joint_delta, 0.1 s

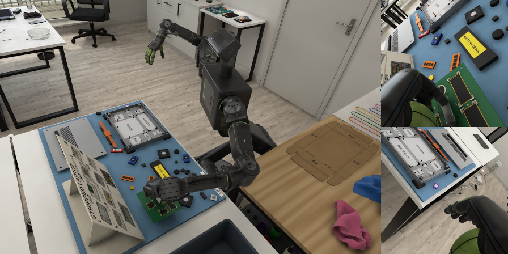R joints 87 107 -60 103 121 -87 -37, 294 -478 212, 0 0 -100, 77 64 0, 96, tips 15 -12 123, 21 106 124, 4 106 125, -13 107 122, -28 104 102. L joints 68 78 -58 73 118 -88 -75, 431 476 86, 1 1 -100, -34 94 0, 14, tips 15 -27 124, 15 -68 125, 7 -43 66, -9 -40 59, -21 -40 53. Torso joints 256. Base. Camera 520 1072 954, -23 -74 -64, -97 25 7

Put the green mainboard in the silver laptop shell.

L522491514547488495567487t502478493i503520493m500500498r500499499l500499499 B500500500
